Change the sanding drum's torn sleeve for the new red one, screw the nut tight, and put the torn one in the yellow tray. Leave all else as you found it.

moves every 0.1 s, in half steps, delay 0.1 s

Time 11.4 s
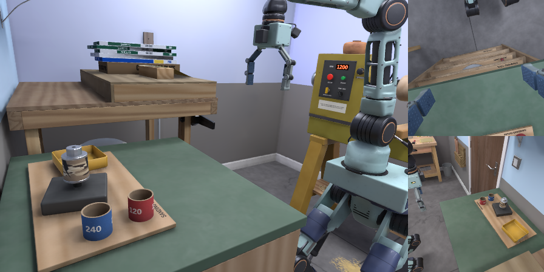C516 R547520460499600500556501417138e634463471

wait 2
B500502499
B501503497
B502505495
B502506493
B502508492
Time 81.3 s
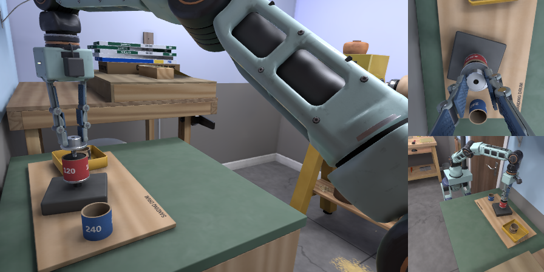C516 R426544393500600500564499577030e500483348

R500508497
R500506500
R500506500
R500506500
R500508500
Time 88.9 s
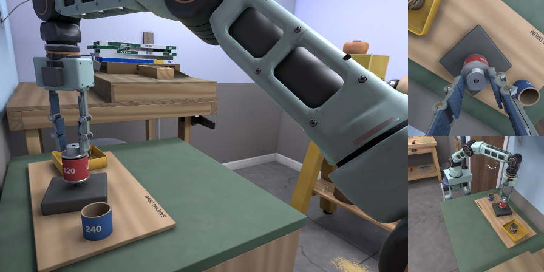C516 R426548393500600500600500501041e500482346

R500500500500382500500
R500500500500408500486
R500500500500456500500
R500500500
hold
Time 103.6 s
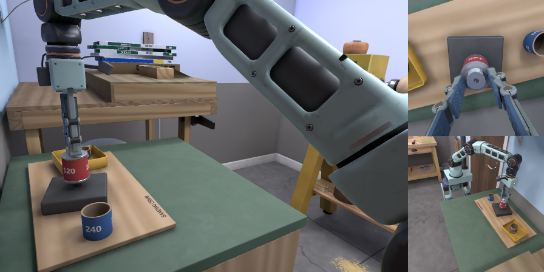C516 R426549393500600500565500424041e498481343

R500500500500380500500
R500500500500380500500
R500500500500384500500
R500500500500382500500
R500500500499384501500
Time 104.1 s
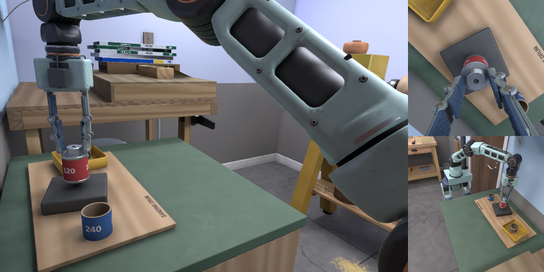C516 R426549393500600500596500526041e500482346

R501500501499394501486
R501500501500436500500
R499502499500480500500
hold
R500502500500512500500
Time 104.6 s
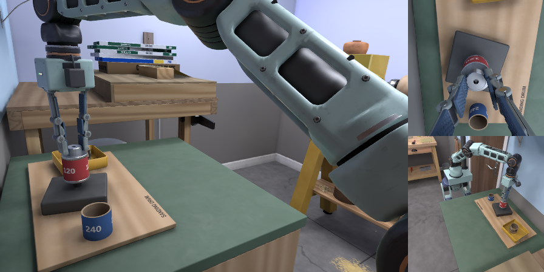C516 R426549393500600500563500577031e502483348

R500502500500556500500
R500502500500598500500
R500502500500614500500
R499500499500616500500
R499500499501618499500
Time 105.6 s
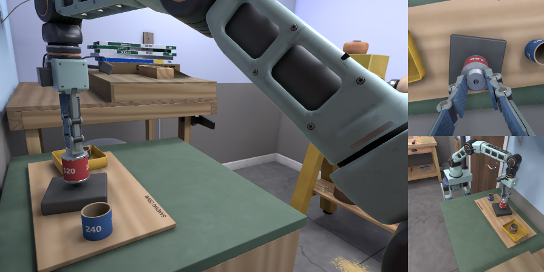C516 R426549393500600500557500418031e498480343

R499500499500618500500
R499500499500620500500
R497500500500618500500
R497500500500616500500
R497500500500618500500
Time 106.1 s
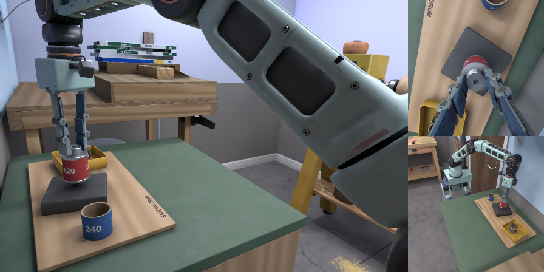C516 R426549393500600500452500412031e496479340

R497500500501620499500
R497500500501616499500
R497498500501618499500
R497498500500616500500
R497498500500616500500
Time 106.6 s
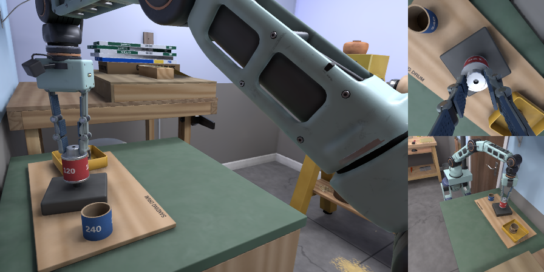C516 R426549393500600500400500505031e493480337

R499498499501620499500
R499498499501618499500
R499498499501616499500
R499498499500616500500
R499498499500618500500
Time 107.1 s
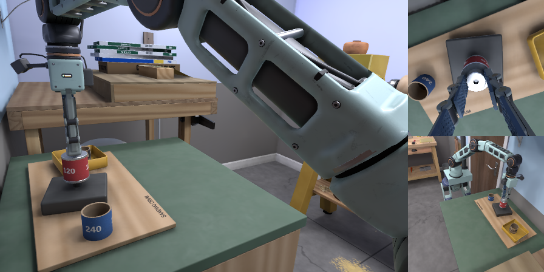C516 R426549393500600500461500592031e490480333

R499498499500618500500
R499498499501618499500
R499498499501608499500
R499498499501566499500
hold
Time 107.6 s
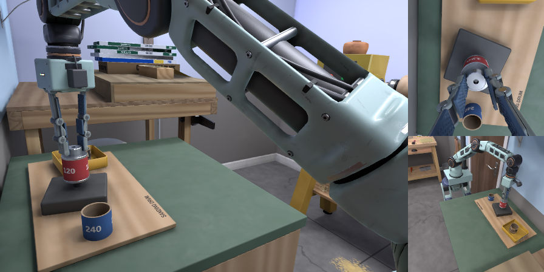C516 R426549393500600500560500580031e488482331

hold
R499498499500500500510
hold
hold
hold
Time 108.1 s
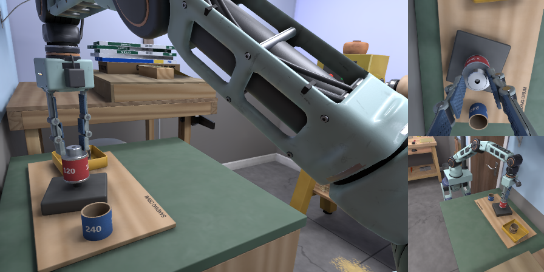C516 R425549393500600500563500578041e487482331

R501500501500498500500
R500500500500470500500
R500500500500430500500
R501500501501402501500
R501500501501394501500
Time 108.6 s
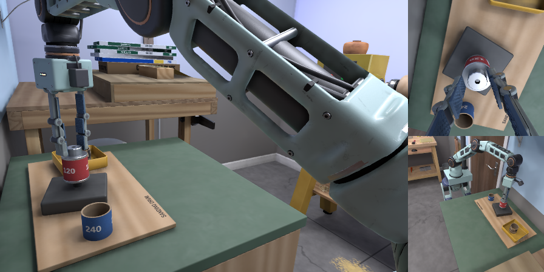C516 R425549393500600500532500595041e488482331

R501500499500394500500
R500502500499394499500
R501500501500396500500
R500500500499396501500
R500498500499396501500
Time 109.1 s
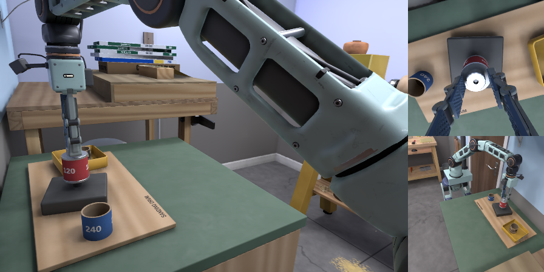C516 R426549393500600500437500578041e491480333

R500500500500396500500
R500500500500396500500
R500500500500396500500
R501502501500396500500
R500502500500394500486
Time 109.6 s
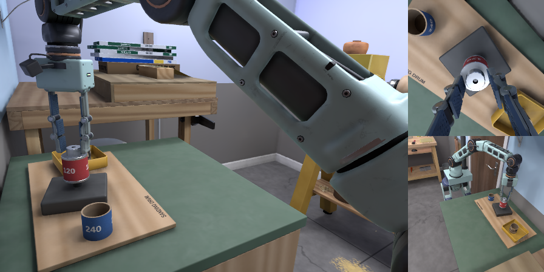C516 R426549393500600500400500490041e493480336

R500500500499422499500
R500500500499464499500
hold
hold
R499500499500528500500
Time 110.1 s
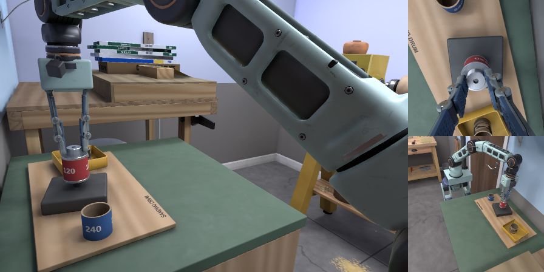C516 R426549393500600500415500447031e494480338

R499500499500572500500
R499500499501598501500
R499500499501604501500
R499500499500606500500
R497500500500604500500
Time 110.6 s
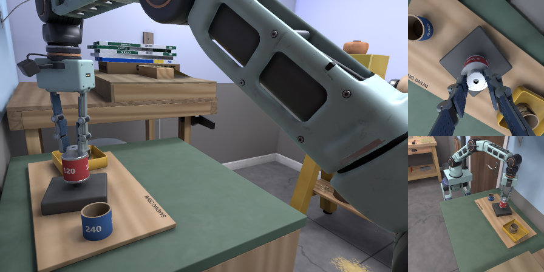C516 R426549393500600500402500518031e493479336

R500500500500466500500
R500500500
hold
hold
hold
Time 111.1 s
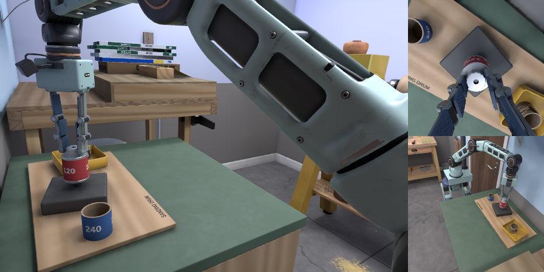C516 R426549393500600500401500513031e493480336

R500500500500500500490
hold
hold
hold
R499500501500502500500
R499500501501508501500
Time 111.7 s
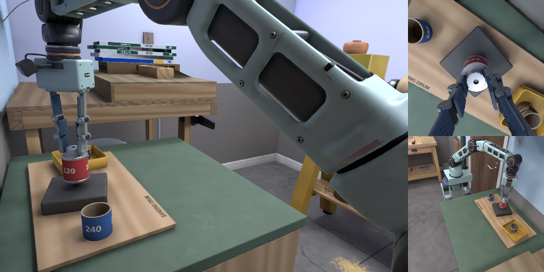C516 R426549393500600500401500513031e493480336

R499498501501514501500
R500498500500516500500
R500498500500516500500
R500498500501516501500
R500498500501516501500
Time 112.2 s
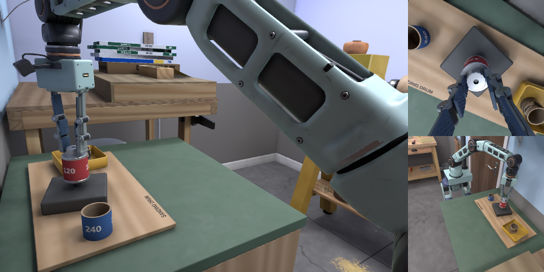C516 R426549393500600500403500524031e493480336

R500498500500518500500
R500498500499514501500
hold
R500498500501504501500
hold
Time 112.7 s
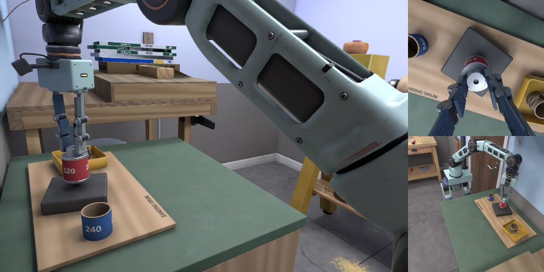C516 R426549393500600500406500534031e492480335

hold
R500498500500508500500
R500498500500514500500
R500500500500516500500
R500500500500516500500
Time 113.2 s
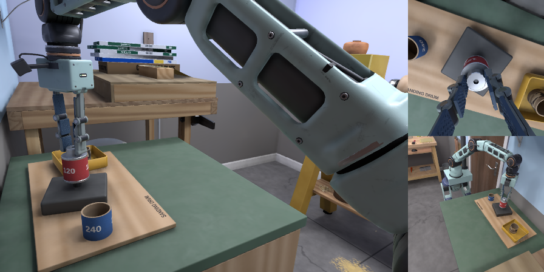C516 R426549393500600500408500539031e492479335

R500500500500512500500
hold
hold
R500500500500500500500
R500500500500500500515
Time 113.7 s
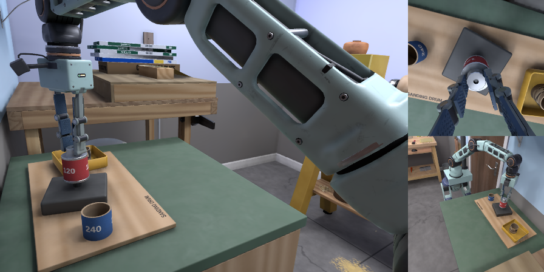C516 R426549393500600500411500545030e492479335

hold
hold
hold
R500498500
R500490500
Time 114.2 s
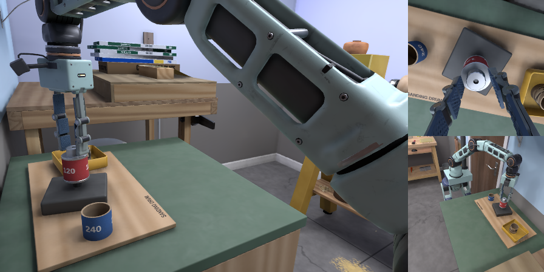C516 R426549393500600500411500545046e492479335

R500478500
R503462500
R509450502
R527456506
R549470509
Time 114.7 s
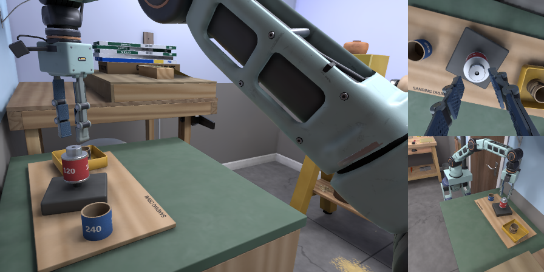C516 R427540393500600501411499545046e493479335

R570480515
R582488517
R580492516
R569494514
R550496510
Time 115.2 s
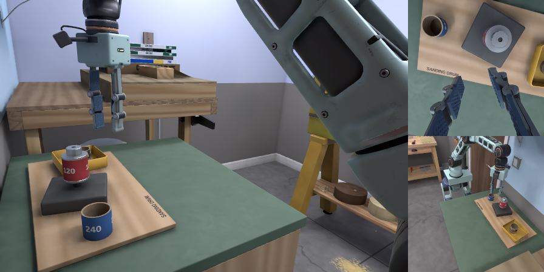C516 R446536397499600500411499545046e505467332

R530496506
R511498502
hold
hold
hold
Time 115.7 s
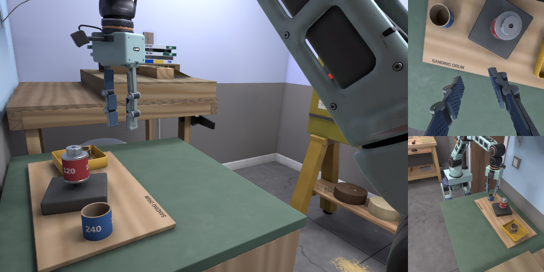C516 R452535398500600500411500545046e509463331

hold
hold
hold
hold
hold
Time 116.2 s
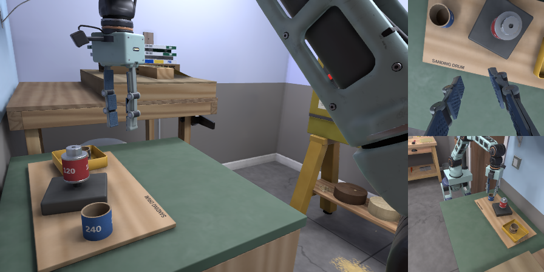C516 R452535398500600500411500545046e509463331

done
